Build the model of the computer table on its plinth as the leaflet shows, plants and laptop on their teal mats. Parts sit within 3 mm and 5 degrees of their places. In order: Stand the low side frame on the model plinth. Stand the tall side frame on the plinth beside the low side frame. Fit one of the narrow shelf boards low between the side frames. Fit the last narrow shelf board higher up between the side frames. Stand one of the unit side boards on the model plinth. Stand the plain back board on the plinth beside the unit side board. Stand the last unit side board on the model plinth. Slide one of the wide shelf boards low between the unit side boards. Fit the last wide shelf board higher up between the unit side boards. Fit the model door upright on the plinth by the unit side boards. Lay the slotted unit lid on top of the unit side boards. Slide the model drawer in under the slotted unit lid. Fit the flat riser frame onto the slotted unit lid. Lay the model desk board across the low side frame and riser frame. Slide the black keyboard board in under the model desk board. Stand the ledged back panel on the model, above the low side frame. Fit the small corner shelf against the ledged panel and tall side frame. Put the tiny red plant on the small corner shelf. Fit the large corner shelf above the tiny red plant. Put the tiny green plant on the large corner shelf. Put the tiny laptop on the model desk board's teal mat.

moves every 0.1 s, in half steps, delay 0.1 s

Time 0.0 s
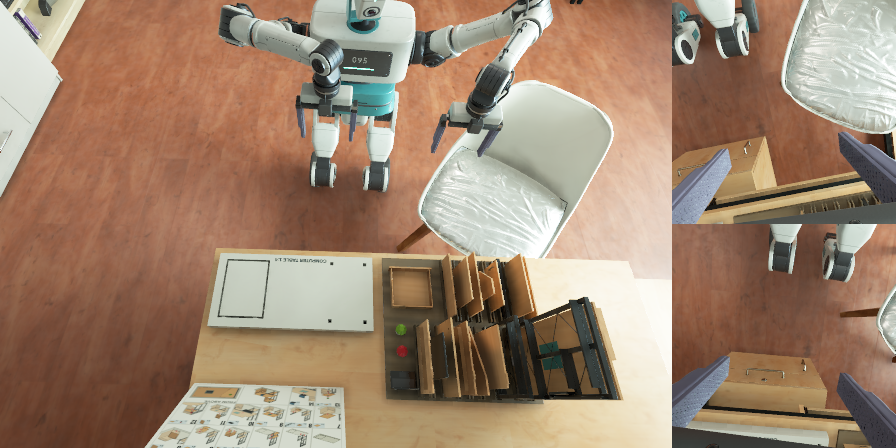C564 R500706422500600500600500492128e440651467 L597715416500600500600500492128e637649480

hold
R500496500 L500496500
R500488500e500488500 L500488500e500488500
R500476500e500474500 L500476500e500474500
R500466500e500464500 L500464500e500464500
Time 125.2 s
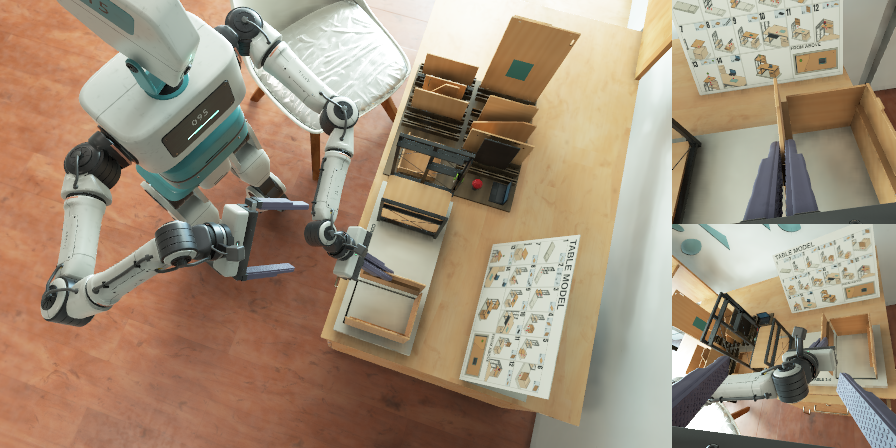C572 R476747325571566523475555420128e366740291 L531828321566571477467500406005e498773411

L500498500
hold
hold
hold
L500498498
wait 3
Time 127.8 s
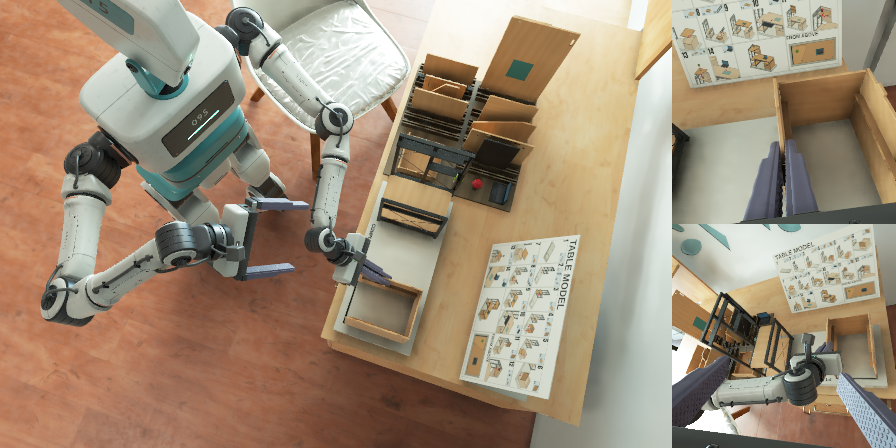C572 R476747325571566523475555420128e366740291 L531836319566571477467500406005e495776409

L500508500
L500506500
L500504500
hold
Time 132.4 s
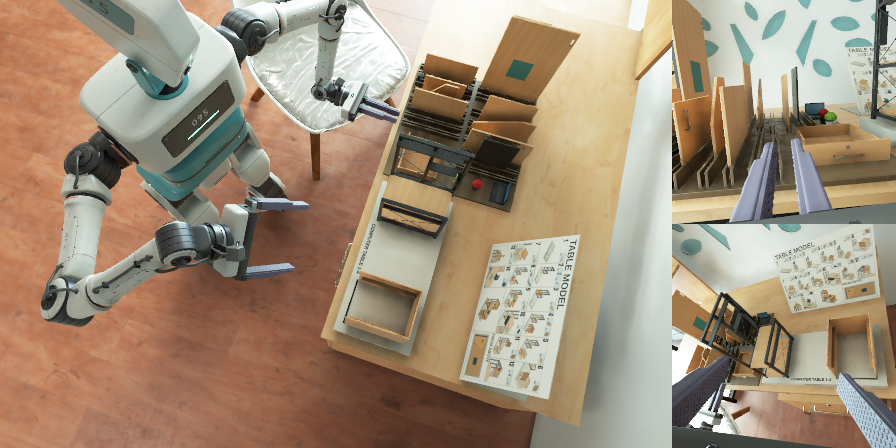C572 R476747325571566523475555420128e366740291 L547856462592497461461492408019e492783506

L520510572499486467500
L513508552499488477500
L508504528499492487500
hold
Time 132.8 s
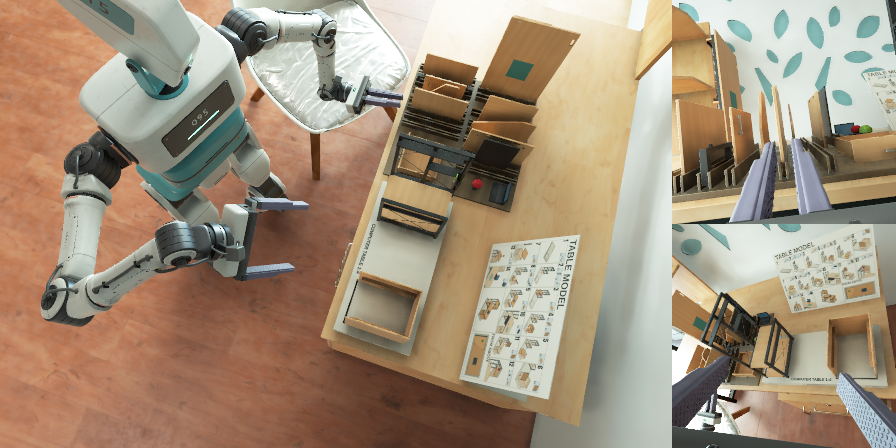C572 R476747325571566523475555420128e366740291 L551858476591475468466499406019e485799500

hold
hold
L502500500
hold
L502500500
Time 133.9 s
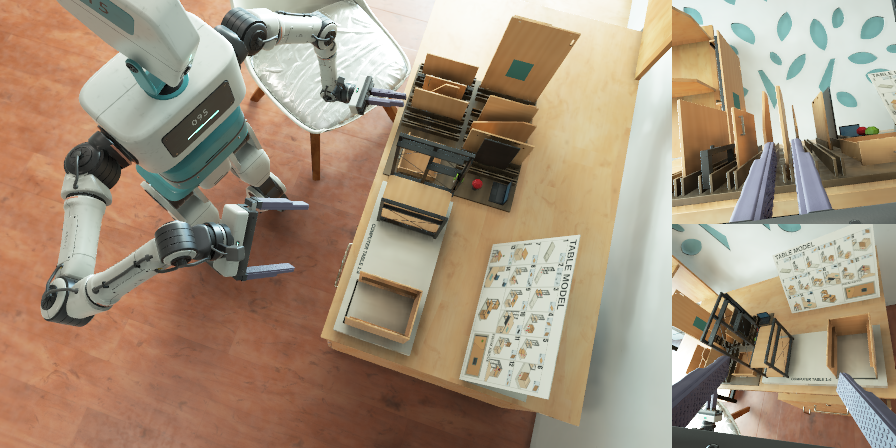C572 R476747325571566523475555420128e366740291 L553858476592474469468499405019e485800499

L542488487
L531492489500500500500
L520494492
L511496496
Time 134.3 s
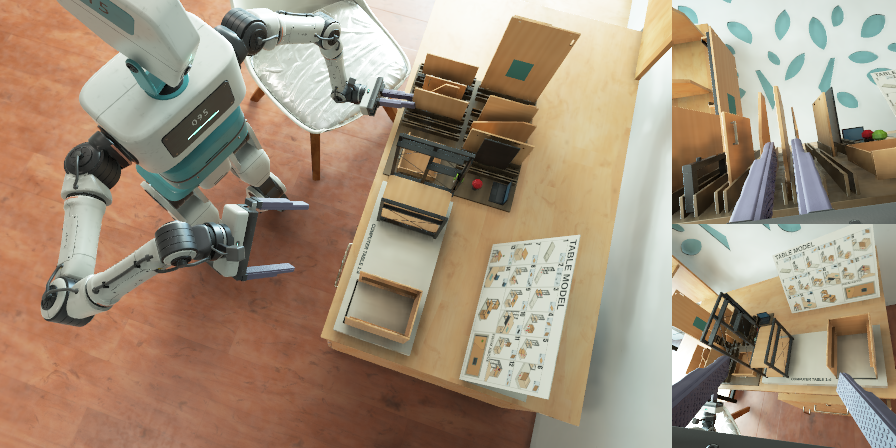C572 R476747325571566523475555420128e366740291 L563855472591474468467500406019e488799497

L506498499
hold
hold
L498500500500500500481
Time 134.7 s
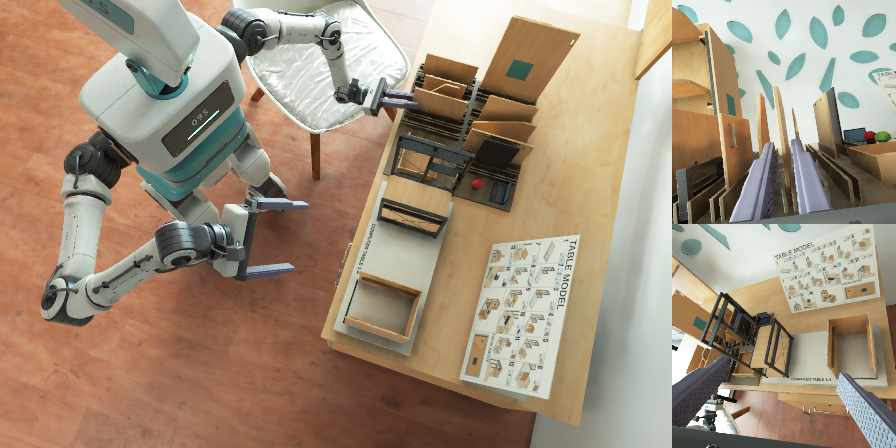C572 R476747325571566523475555420128e366740291 L565855472591474468467500406019e488799497

hold
hold
hold
hold
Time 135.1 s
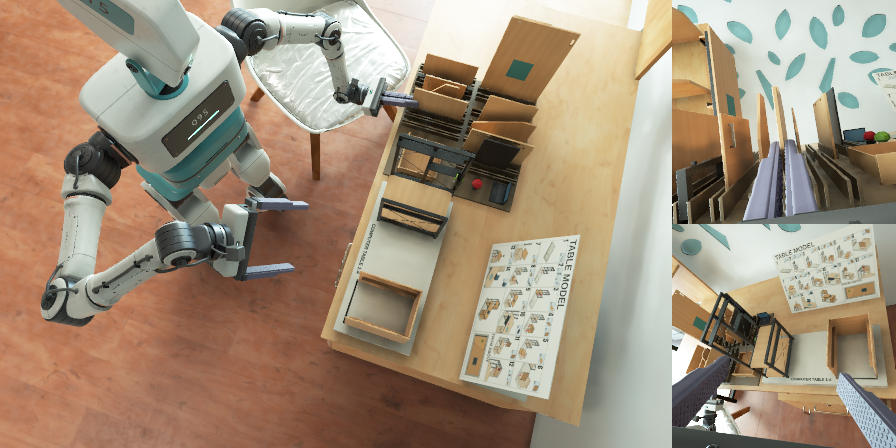C572 R476747325571566523475555420128e366740291 L564855472591474468467500406005e488799497

hold
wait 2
L500486500
L500468500
L499446498
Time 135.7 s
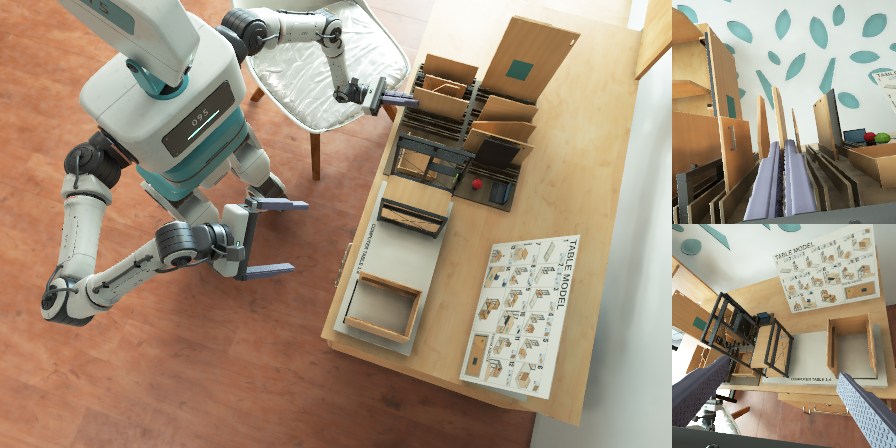C572 R476747325571566523475555420128e366740291 L564854472591474468467500406004e489797498

L493432494500502498500
L475430484503508497500e520438527
L453438471506514493500
L427452452506522491500
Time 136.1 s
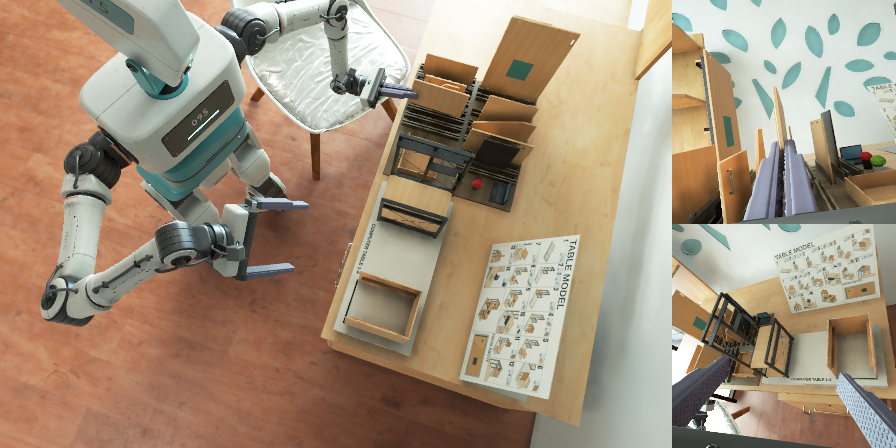C572 R476747325571566523475555420128e366740291 L560839469590475465464502407004e493784505

L405464439509528490500
L394468433511530488500
L391472430511532488500
L389472429511532488500
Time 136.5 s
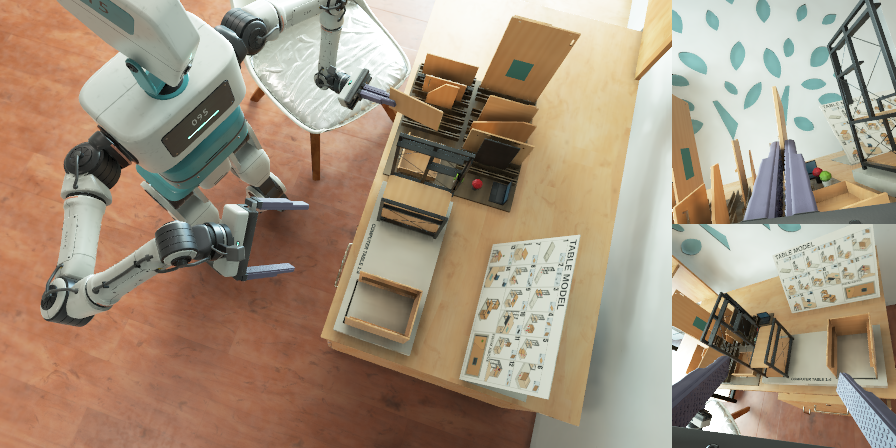C572 R476747325571566523475555420128e366740291 L543831457581473448449510415004e493777509

L389472431511532488500
L389476429511530488500
L394482426513530487500
L408494419521524482500
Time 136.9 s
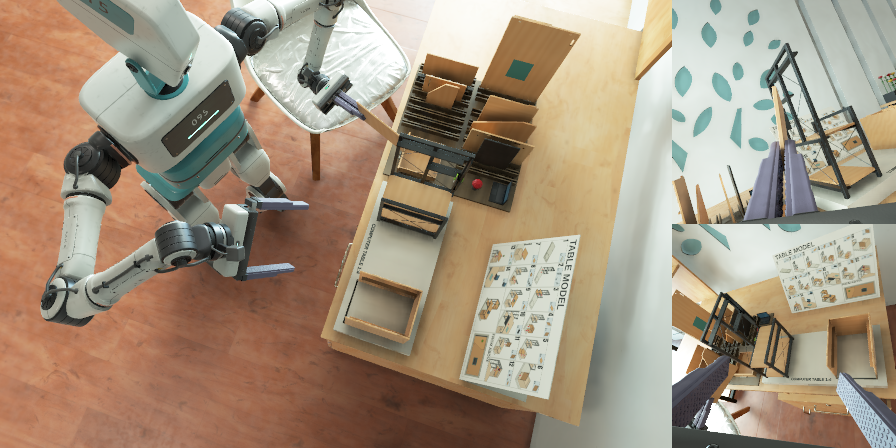C572 R476747325571566523475555420128e366740291 L515824440563472427431524432004e493774511

L424510413530518476500e507510489
L438526404538512470500
L452538397543506467500
L458542396545504465500
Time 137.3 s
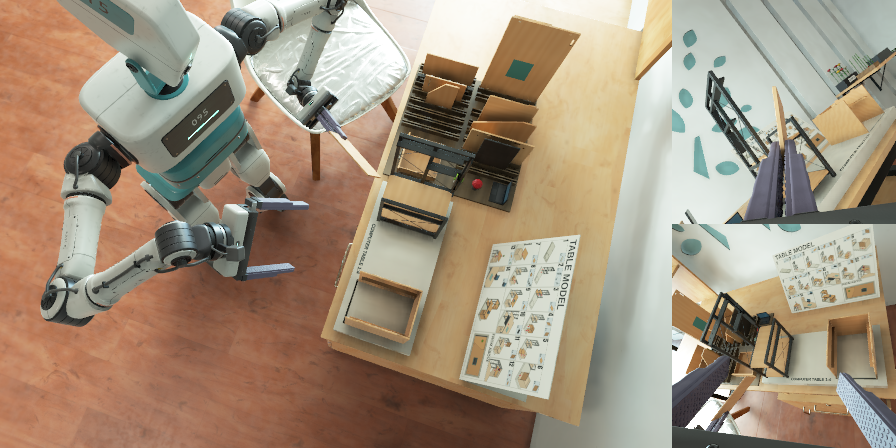C572 R476747325571566523475555420128e366740291 L500828420549482415432552449004e493776509

L460544398545504463500
L461542403543504465500
L465538412540504470500e504540464
L472528434530502476500
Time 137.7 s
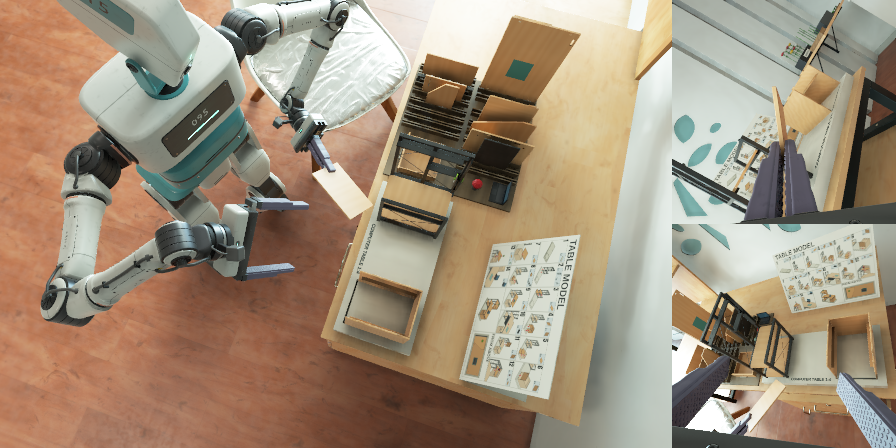C572 R476747325571566523475555420128e366740291 L491836398545498411449581473004e494785503

L481520457520502484500
L491510477510502492500
hold
hold
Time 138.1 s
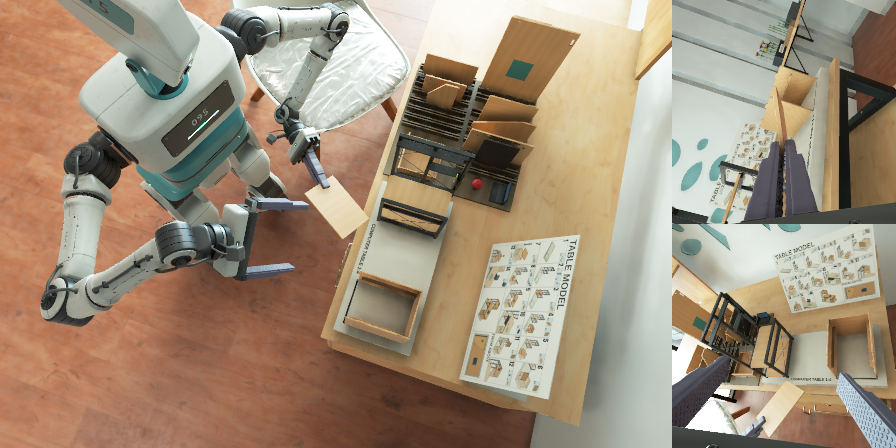C572 R476747325571566523475555420128e366740291 L488840390544506410457589484004e494791498

hold
B500500496
B500500485
B500500469
R499500498 L499500498 B500500454
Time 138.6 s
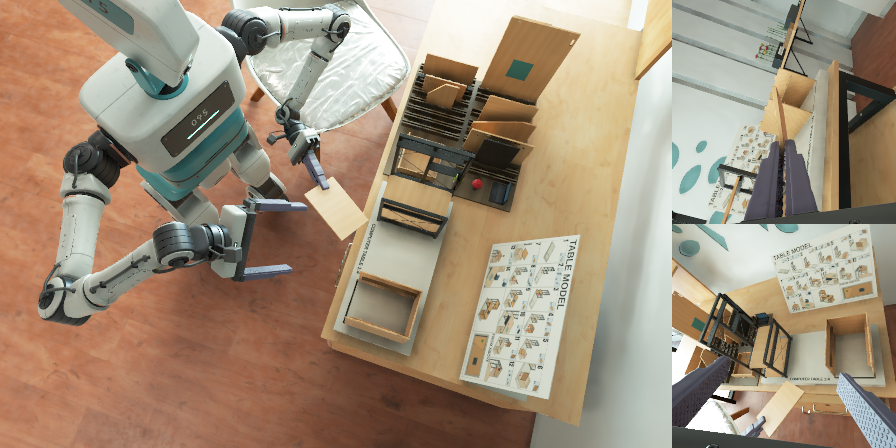C572 R475747324571566522474555420128e363740292 L488840389543506410457589485004e495791496

R497500497 B500500443
B500500436
B500500433
B500500434
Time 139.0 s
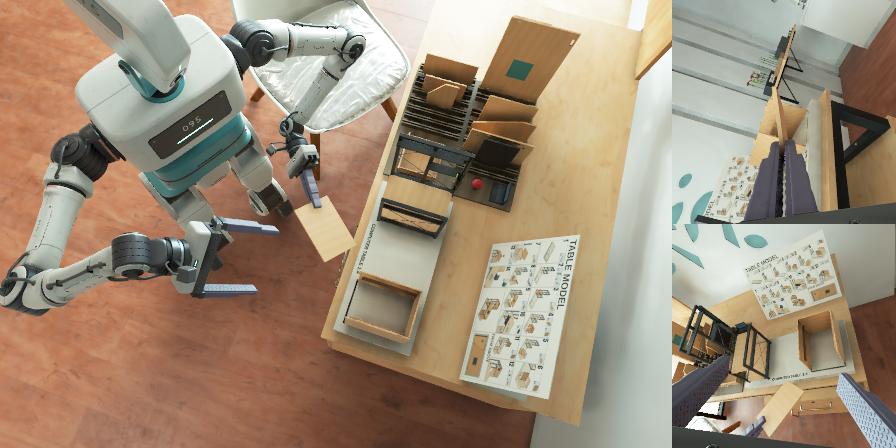C572 R456747311574566509461555426128e342740298 L480840372527505404455589493004e506791478

B500500439
B500500448
B500500461
B500500476
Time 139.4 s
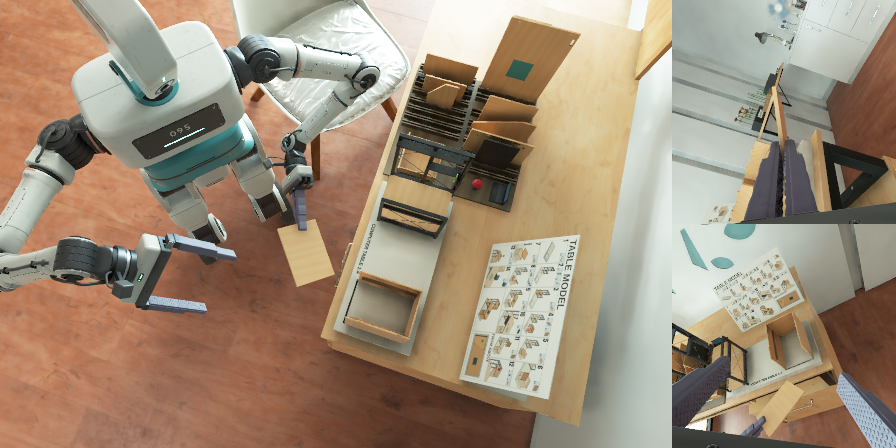C572 R436747301575566497449555434128e319741310 L471840358510506401454589500004e515791455

R502500500
R504500501 L501500502
hold
hold
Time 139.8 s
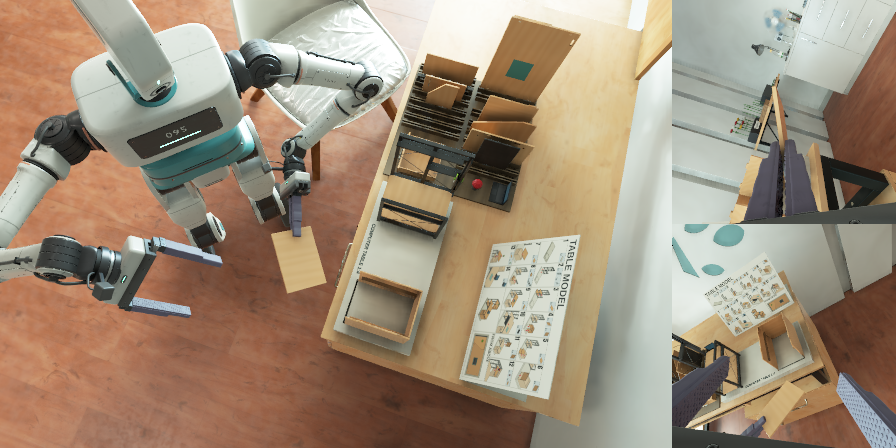C572 R429747299575566492445555437128e315740313 L467840353504506400455589503004e516791450

hold
L503508486501492494500
L505516470503484488500
L509526451505474481500
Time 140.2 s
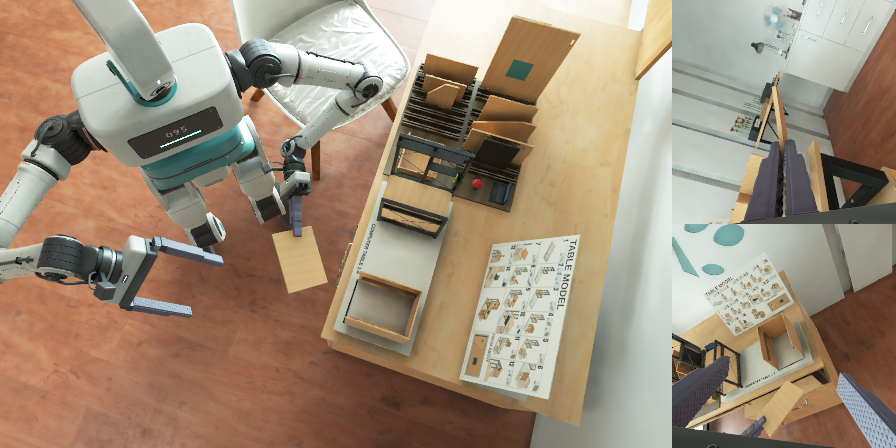C572 R430747299574566492445555437128e315740313 L467841352506506400456590503004e516792449

L513536435508466473500
L513540427511460470500
L511542427511456470500
L505538435511452472500
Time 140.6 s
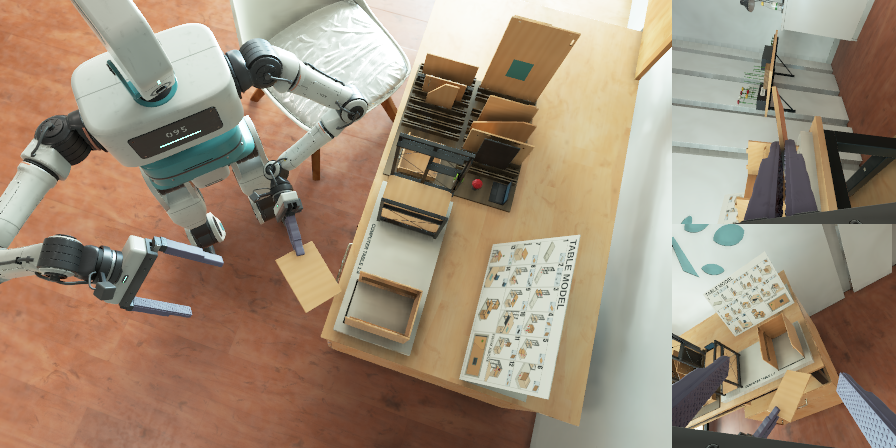C572 R430747299574566492445555437128e315740313 L469847341528507404471596499004e504808439

L500532449510448476500e382564417
L489524467507446479500
L481514483504448484500
L481510494504460491500
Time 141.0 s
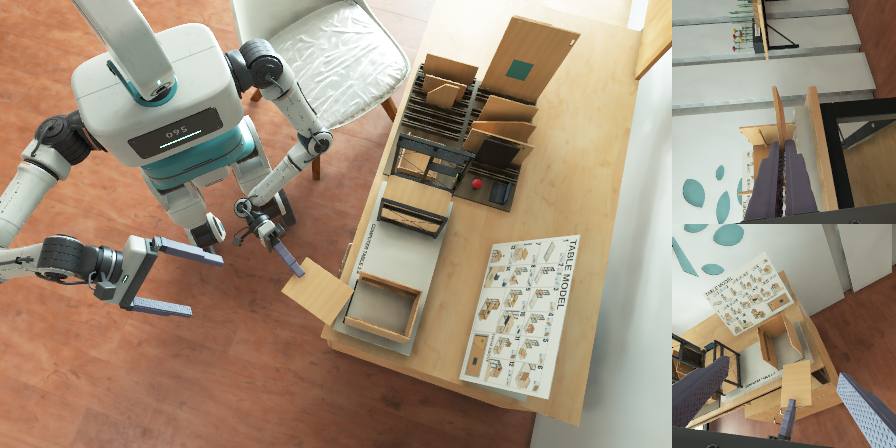C572 R430747299574566492445555437128e315740313 L470855327567503426494600499004e477823421

L486506497503474495500
L494502499501486496500
hold
hold
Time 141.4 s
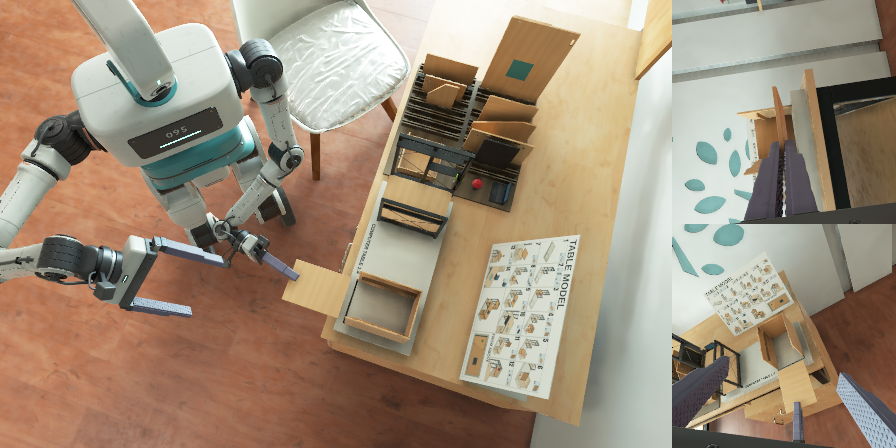C572 R430747299574566492445555437128e315740313 L467857326583500444500600500004e459825412

hold
hold
L498498501
hold
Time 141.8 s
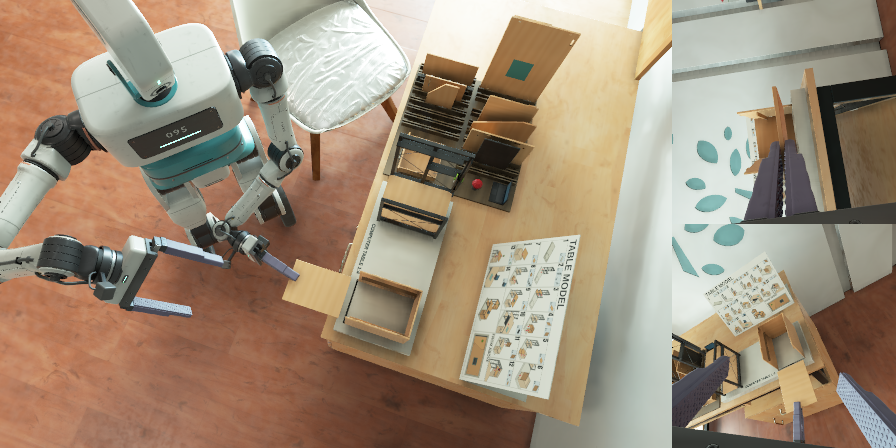C572 R430747299575566492445555437128e315740313 L467857326583500444500600500004e459825412

hold
hold
L502502499
L505502497
L510502494
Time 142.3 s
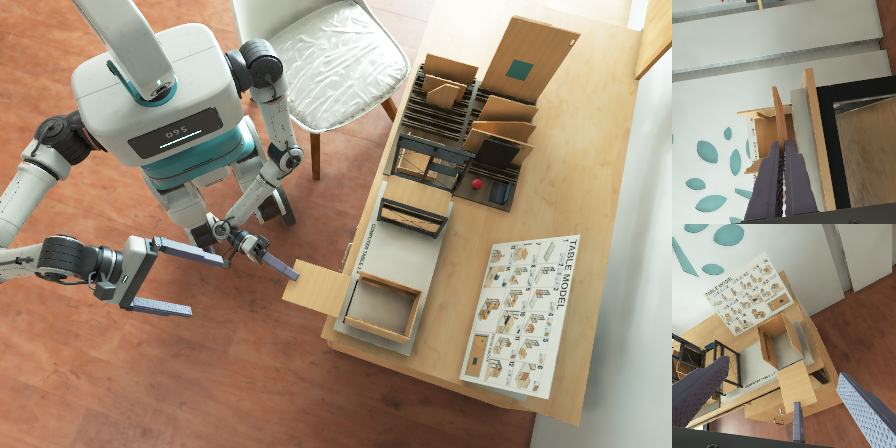C572 R430747299574566492445555437128e315740313 L467857326583500444500600500004e459825412

L514502493
L516502493500502500500
L520504492
L522504493
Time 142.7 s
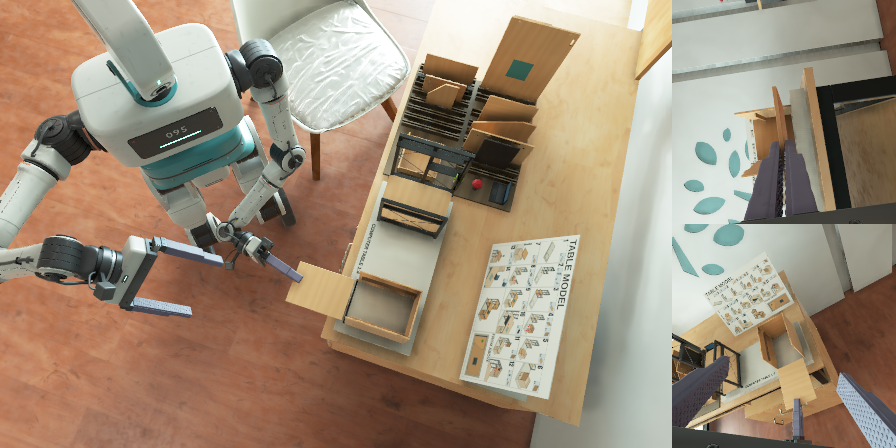C572 R430747299575566492445555437128e315740313 L470858325582500443500600500004e461824411

L525502491
L531504489
L542504485
L549506483
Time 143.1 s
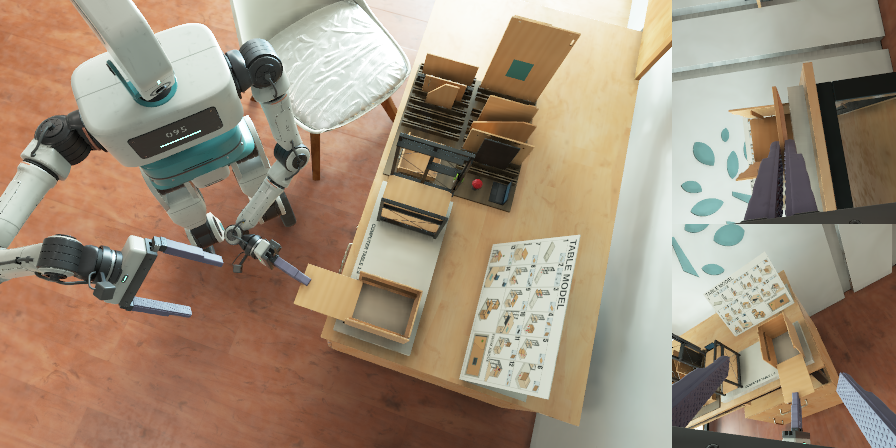C572 R429747299575566492445555437128e315740313 L476859322582500443500600500004e464824411

L554506480
L556506480
L556506480
L552506481
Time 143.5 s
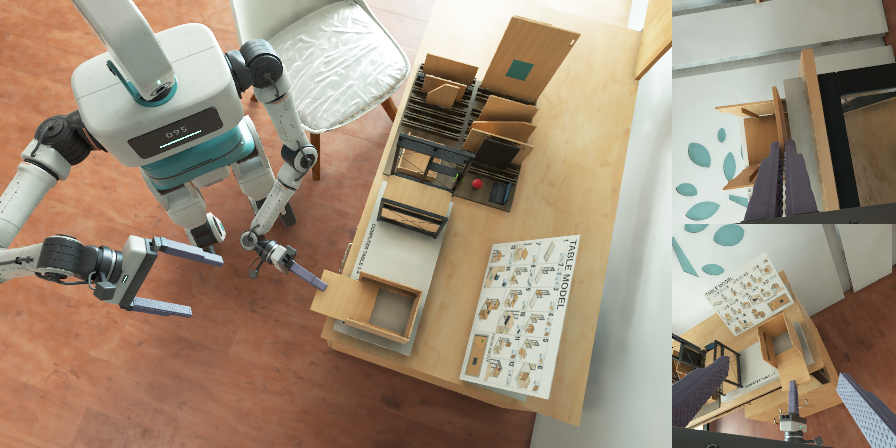C572 R430747299574566492445555437128e315740313 L489860318582500443500600500004e470822410

L545506482
L534504487
L525504491
L513504495
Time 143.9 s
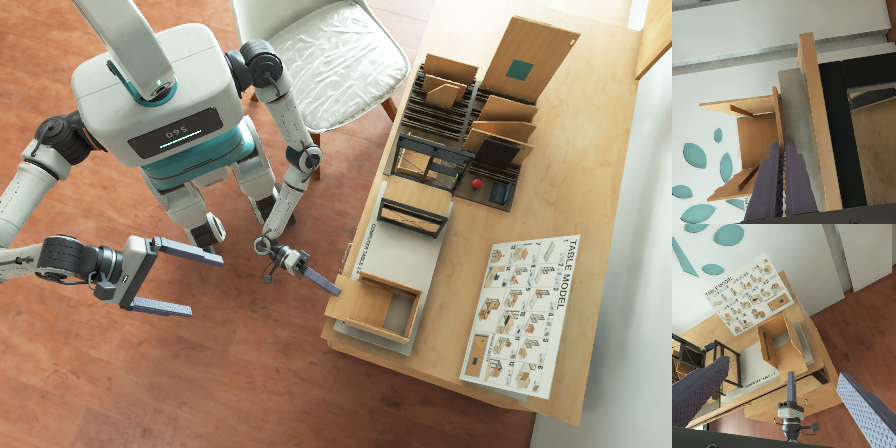C572 R430747299574566492445555437128e315740313 L498861315582500443500600500004e473821408

L507502497
hold
L500500498
hold
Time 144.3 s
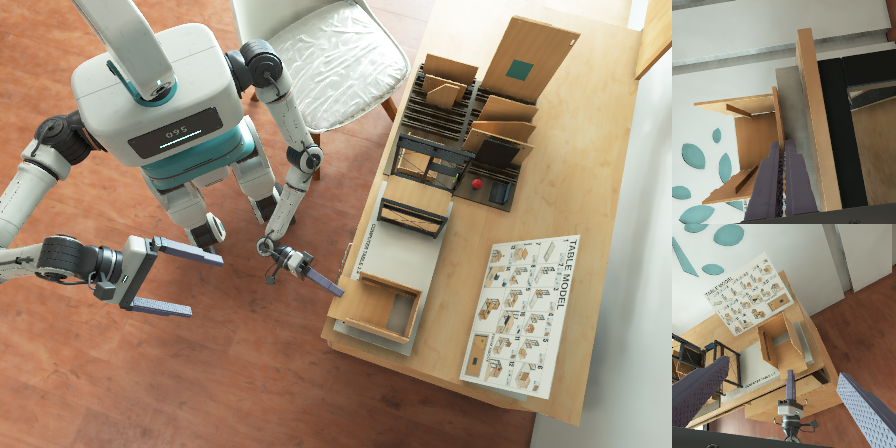C572 R430747299574566492445555437128e315740313 L499862315582500443500600500004e474820408

hold
L498500500500500500510
hold
L500500500
hold
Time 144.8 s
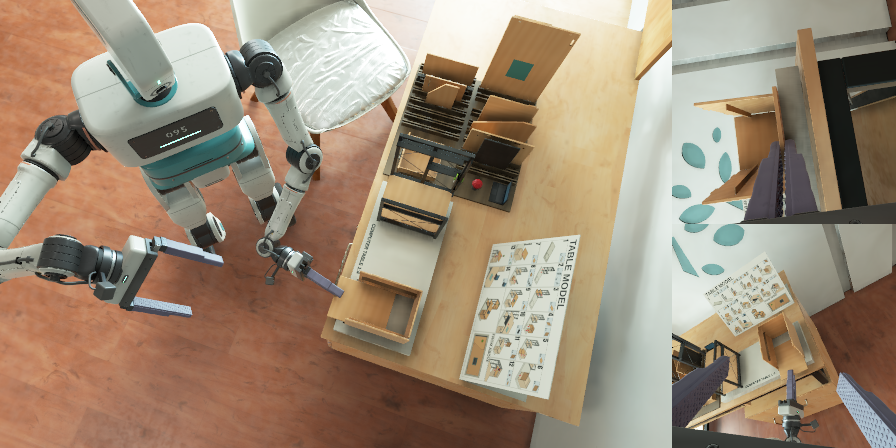C572 R430747299574566492445555437128e315740313 L499862314583500444500600500004e473820408

hold
hold
L498500501
L492500506
L483500512
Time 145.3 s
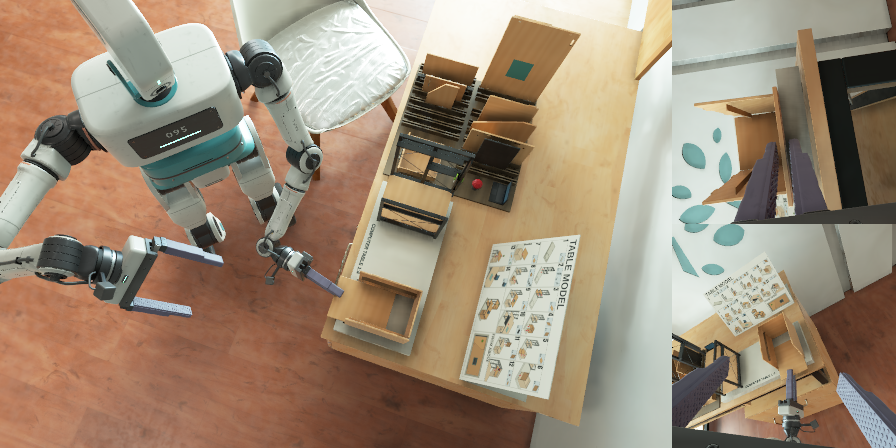C572 R430747299575566492445555437128e315740313 L499862314582500443500600500014e473820408

L471500520
L462500524
L463496516
L469490501
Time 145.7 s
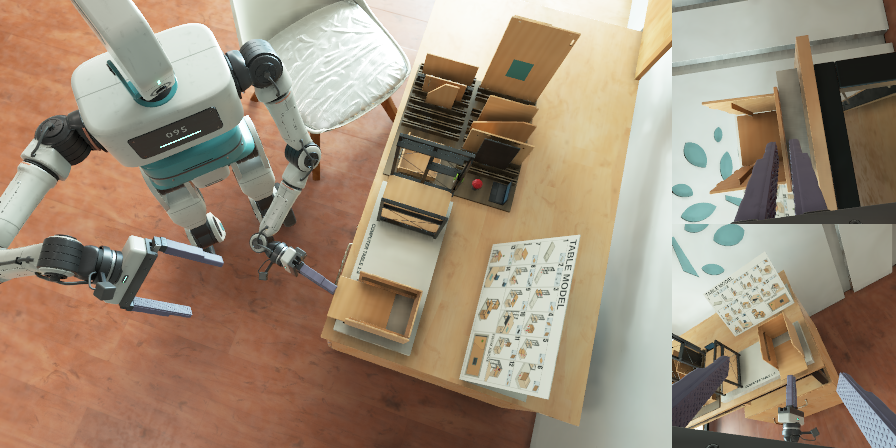C572 R430747299575566492445555437128e315740313 L493862318582500443500600500014e472822410

L478486487
L487484476
L500486475
L509490479
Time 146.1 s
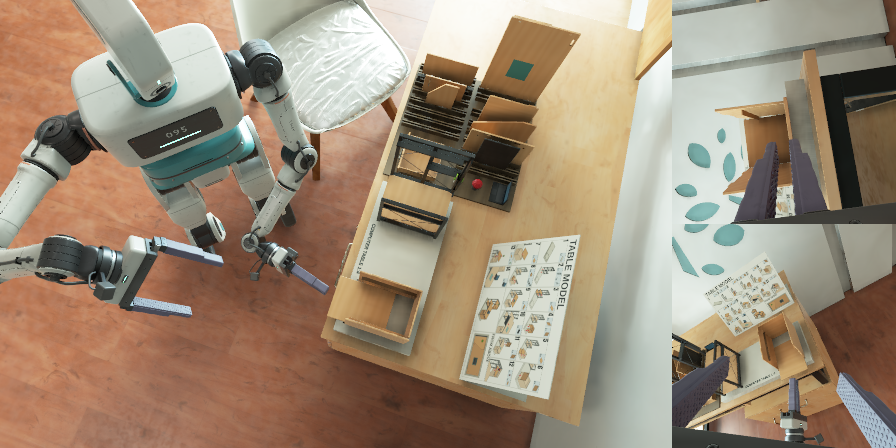C572 R430747299575566492445555437128e315740313 L488859317582500443500600500014e469822409

L520494484
L530498486
L536500486
L538500486
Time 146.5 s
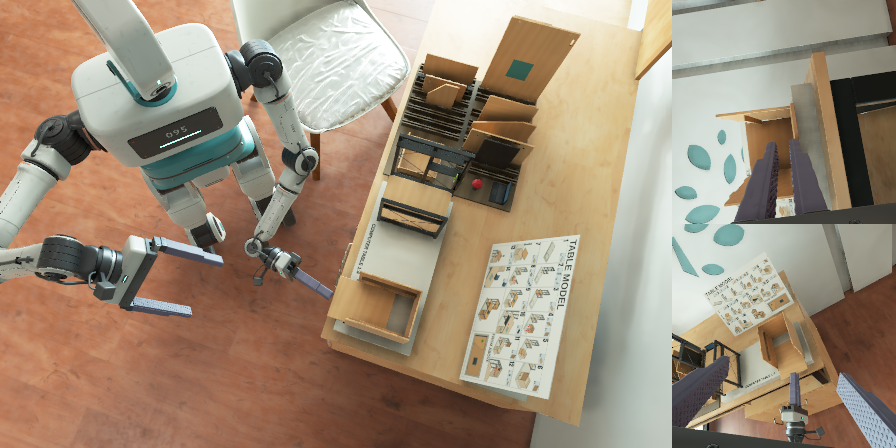C572 R430747299575566492445555437128e315740313 L491857313583500444500600500014e471821406

L540502487
L540502489
L533500489
L525498491
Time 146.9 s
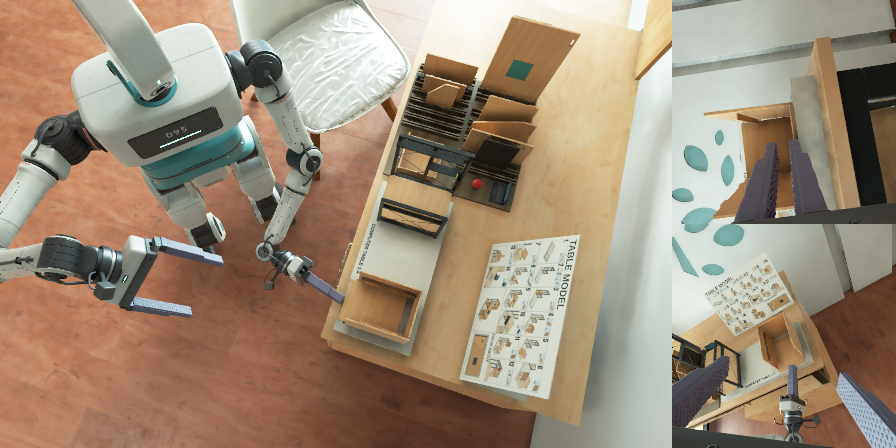C572 R430747299575566492445555437128e315740313 L501858309582500443500600500014e474819405

L516500493
L509500498
L504500499
hold
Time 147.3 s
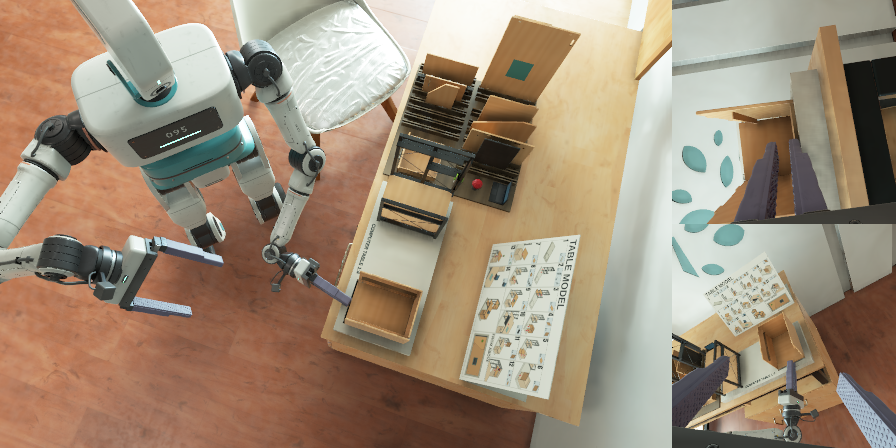C572 R430747299575566492445555437128e315740313 L505857308582500443500600500014e476818405

hold
hold
L487500503
L475500509500500502505
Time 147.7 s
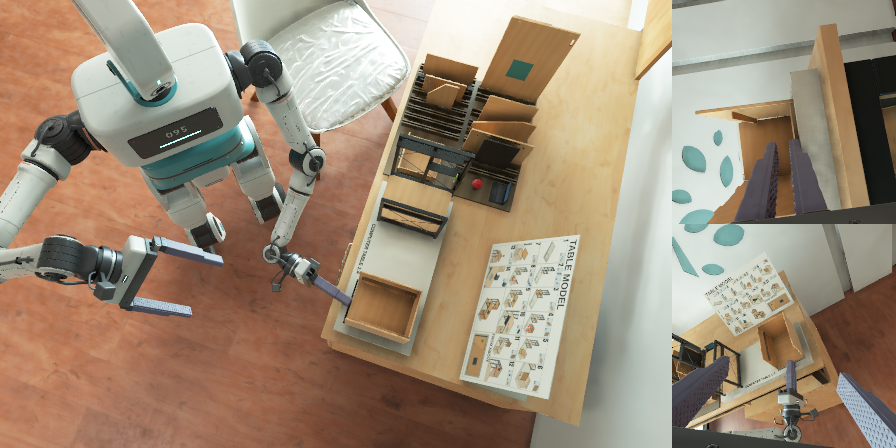C572 R430747299574566492445555437128e315740313 L505857308582500443500600500014e476818405

L466502515494500507500
L459504519487500513500
L459504519475498527500
L460510522466498541500
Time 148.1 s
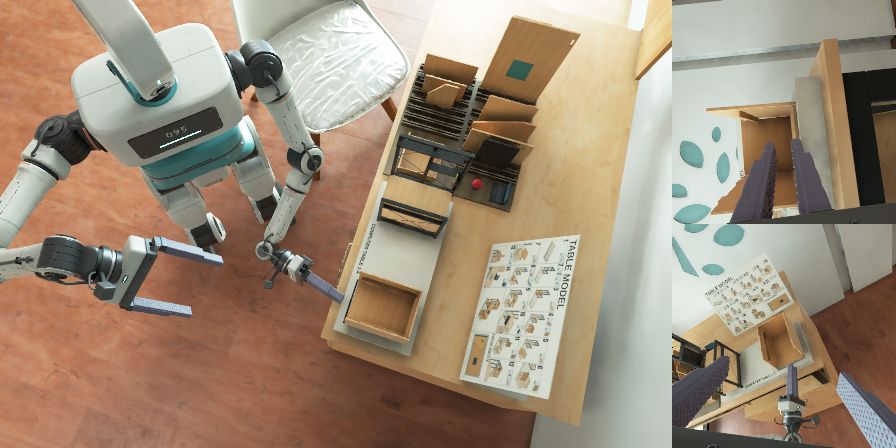C572 R430747299575566492445555437128e315740313 L498857311582501443495600495019e474820407

L468506521456498547500
L472508522451498550500
L473506520451496554500e507508532
L473506520452496555500
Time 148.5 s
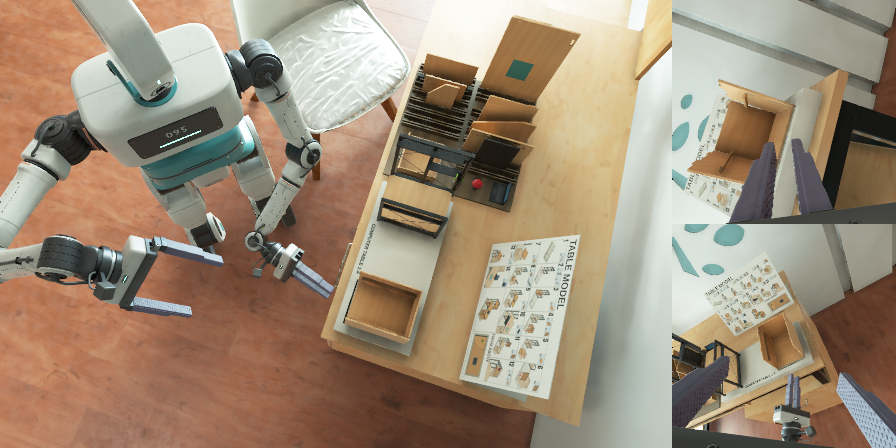C572 R430747299575566492445555437128e315740313 L490859316581513442462585465019e473822414

L482506525454492555500
L489506528456490556500
L501504533458486556500
L508504537462482559500
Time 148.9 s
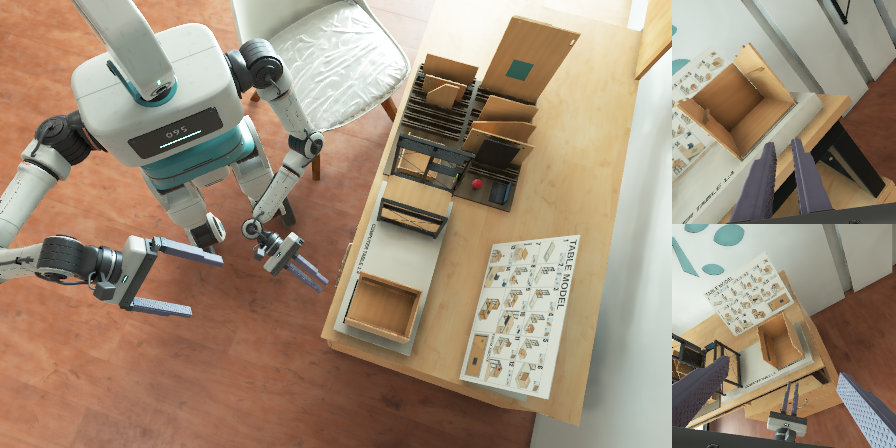C572 R430747299575566492445555437128e315741313 L486861321576526440435544438019e475824423

L509504539466482560500
L509504539466482560500
L510504537464482559500
L508502537466480560500
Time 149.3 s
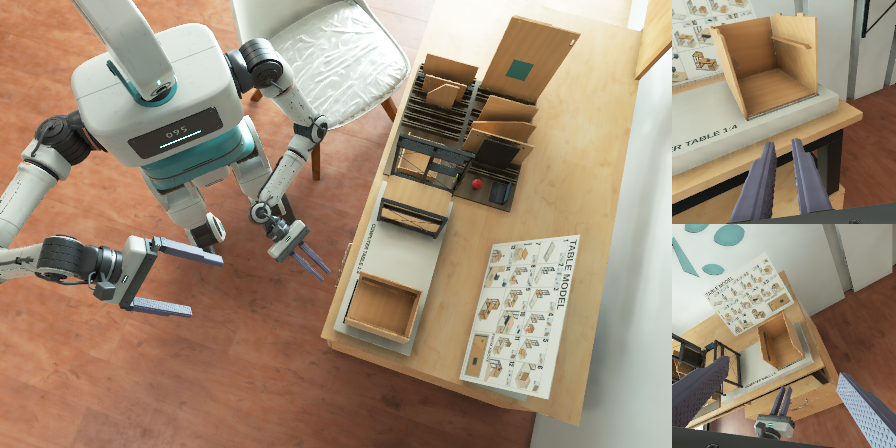C572 R430747299575566492445555437128e315741313 L487862330568543440436493423019e478824435

L508500535468482558500
L507500530469484552500
L505500524476488540500
L503500515484492525500
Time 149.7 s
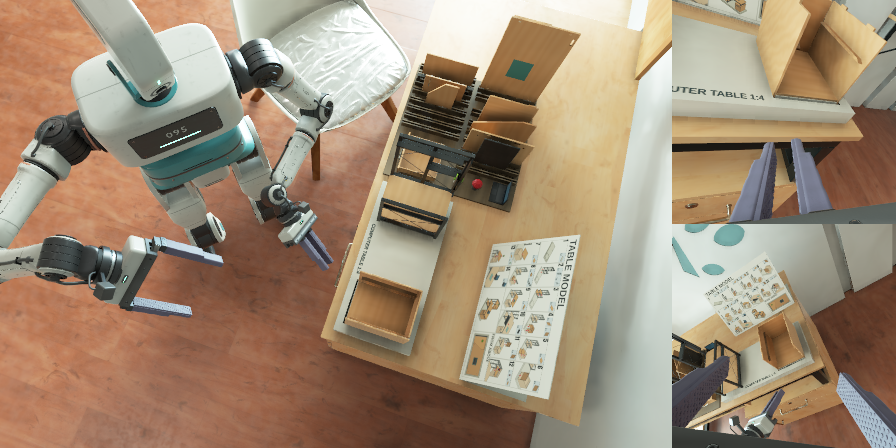C572 R430747299575566492445555437128e315741313 L489862337556553436457453423019e482821450

L503500507493496513500
hold
hold
hold
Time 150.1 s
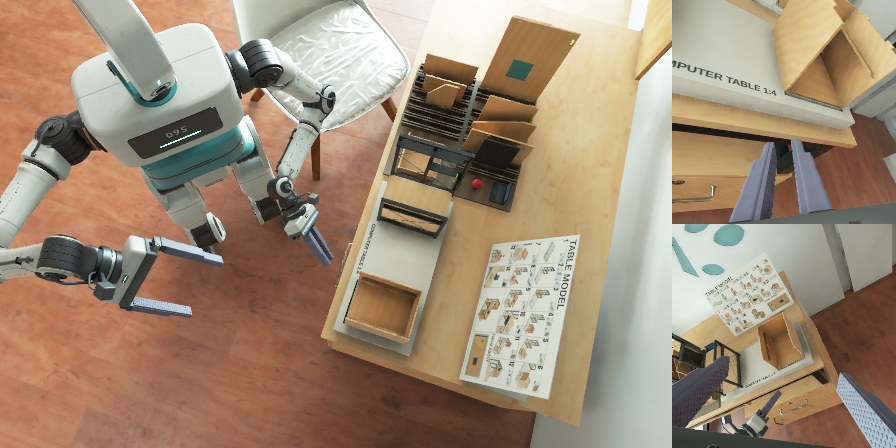C572 R430747299575566492445555437128e315740313 L490862339549556434470439426019e484819454

hold
B500500503
B501500510
B501500520
B502500531
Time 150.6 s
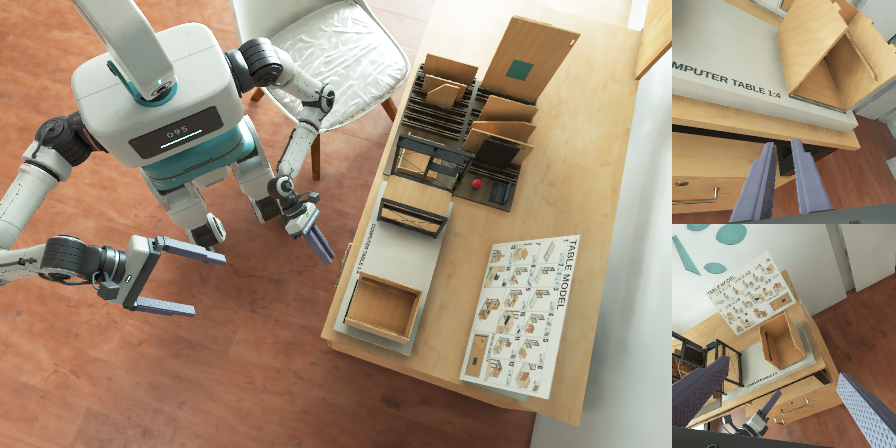C572 R432747299575566494446555436128e317740312 L491862341551556435471440426019e483819455

R502500500 L501500502 B503500542
L501500502500498500500 B503500551
R504500501 B503500558
R501500502 B504500564
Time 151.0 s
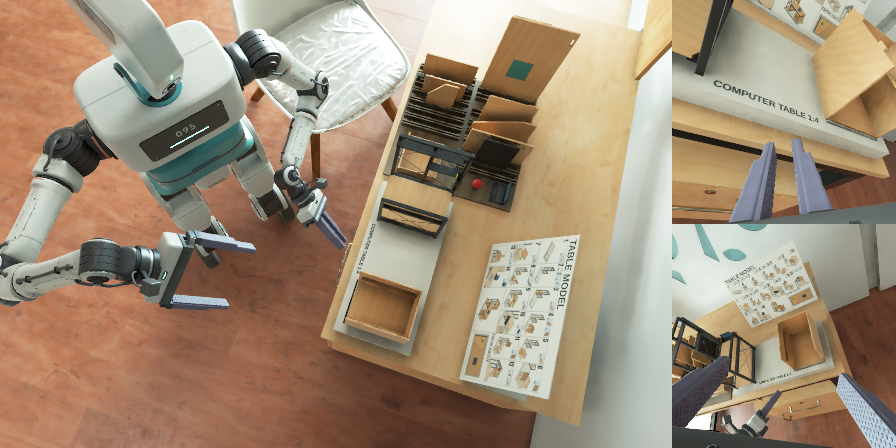C572 R449747305575566504456555429128e331740302 L502862355560556443482440422019e479819465

B505501569
B505501574
L501502502 B505500576
B504500577
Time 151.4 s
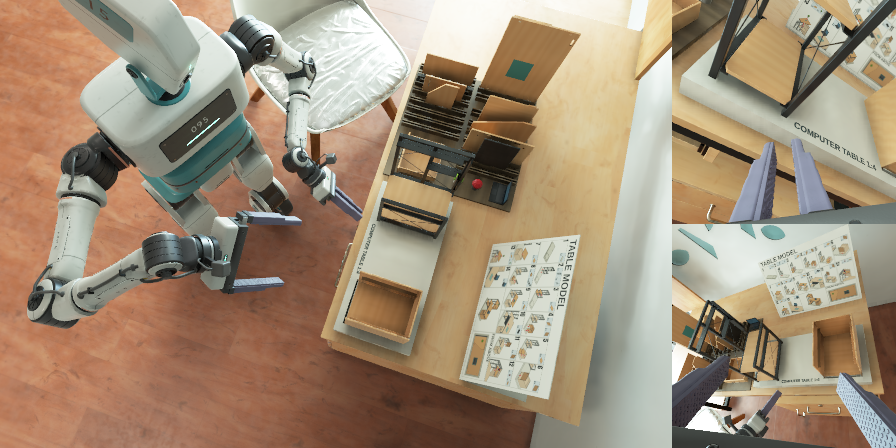C572 R475747319572566521472555421128e359740291 L515862379571556457500440420019e468819481

B504500576
B505500574
B505500570
B504501564
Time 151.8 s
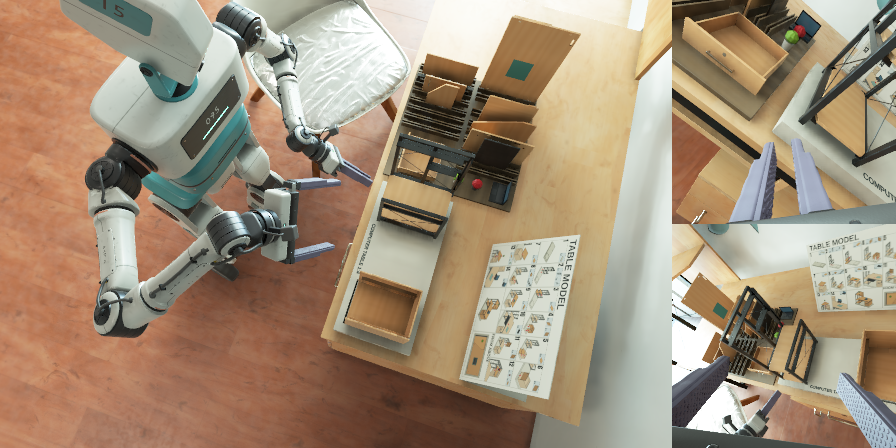C572 R497747340565566537491555417128e392740285 L523862408579556475519440423019e453819496

B503501557
B503500550
L499500498 B503500542
B502500532
